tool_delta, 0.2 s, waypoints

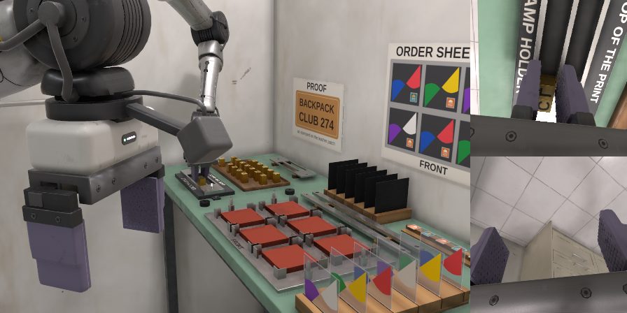R -105 156 338, 0 100 0, -35 0 -94, 94. L -115 398 1325, -13 94 31, 92 0 39, 19. Base. Camera 1326, 0 25 97, 100 2 0

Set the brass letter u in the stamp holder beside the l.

L506501485 B500500500
